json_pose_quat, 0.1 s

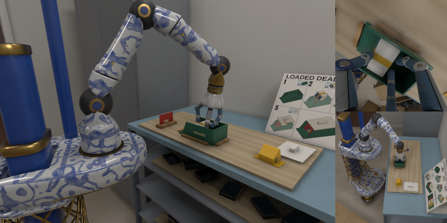R 493 -13 74, -6 19 -98, 39 -90 -20, 47, tips 0 -52 146, 18 10 147, -18 11 147. Base. Camera 77 -727 370, 30 91 -28, 95 -32 -2
{"arm": {"position": [0.493, -0.013, 0.074], "rotation": [0.102, -0.974, -0.200, 0.012], "gripper": 0.047, "thumb": [0.000, -0.052, 0.146], "index": [0.018, 0.010, 0.147], "middle": [-0.018, 0.011, 0.147]}, "base": [0.000, 0.000, 0.000]}

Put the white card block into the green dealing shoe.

{"arm": {"position": [0.492, -0.015, 0.104], "rotation": [0.098, -0.973, -0.208, 0.000], "gripper": 0.041, "thumb": [0.000, -0.040, 0.146], "index": [0.019, 0.011, 0.147], "middle": [-0.019, 0.011, 0.147]}}
